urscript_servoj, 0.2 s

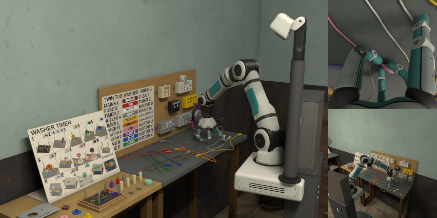R joints 38 28 99 -5 51 -119, 488 -358 7, -1 -7 -100, 11 99 -7, 17, tips 0 -14 130, 101 -33 139, 12 12 131, -12 13 132, -100 -32 139. Torso joints 528. Base. Camera -268 1811 721, 42 -88 -22, -90 -43 0
servoj([0.6685, 0.4858, 1.7265, -0.0802, 0.8889, -2.0757])
rq_move(228)
set_thumb([0.000, -0.014, 0.130])
set_index([0.101, -0.033, 0.139])
set_middle([0.012, 0.012, 0.131])
set_ring([-0.012, 0.013, 0.132])
set_little([-0.100, -0.032, 0.139])
set_torso([0.528])
set_base([0.000, 0.000, 0.0000])

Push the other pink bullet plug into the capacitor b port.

servoj([0.6701, 0.4600, 1.7129, -0.0766, 0.9275, -2.0822])
rq_move(225)
set_thumb([0.000, -0.018, 0.133])
set_index([0.110, -0.036, 0.131])
set_middle([0.009, 0.014, 0.133])
set_ring([-0.009, 0.014, 0.133])
set_little([-0.112, -0.037, 0.130])
set_base([0.000, 0.000, 0.0003])
